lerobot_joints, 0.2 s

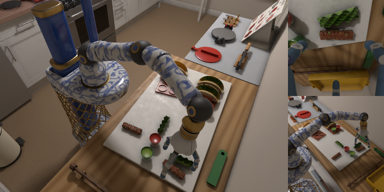R joints -7 65 -55 46 31 79 10, 659 -210 114, -4 -31 -95, 80 -58 16, 129, tips 0 -72 147, 63 37 147, -62 36 147. Torso joints 529. Base. Camera 716 -507 785, -36 56 -74, 84 55 1
{"j1.pos": -6.5, "j2.pos": 64.6, "j3.pos": -54.9, "j4.pos": 46.4, "j5.pos": 30.8, "j6.pos": 78.7, "j7.pos": 9.9, "grip.pos": 91, "thumb_x.pos": 0.0, "thumb_y.pos": -72.2, "thumb_z.pos": 147.0, "index_x.pos": 62.9, "index_y.pos": 36.6, "index_z.pos": 146.8, "middle_x.pos": -62.3, "middle_y.pos": 36.2, "middle_z.pos": 147.1, "t1.pos": 529.0, "forward.pos": 0.0, "left.pos": 0.0, "turn_left.pos": 0.0}

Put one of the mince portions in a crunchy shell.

{"j1.pos": -6.3, "j2.pos": 66.4, "j3.pos": -54.0, "j4.pos": 48.0, "j5.pos": 31.2, "j6.pos": 75.6, "j7.pos": 9.8, "grip.pos": 91, "thumb_x.pos": 0.0, "thumb_y.pos": -72.1, "thumb_z.pos": 147.1, "index_x.pos": 63.2, "index_y.pos": 36.7, "index_z.pos": 146.7, "middle_x.pos": -62.5, "middle_y.pos": 36.2, "middle_z.pos": 147.1, "t1.pos": 529.0, "forward.pos": -0.1, "left.pos": 0.1, "turn_left.pos": 0.0}
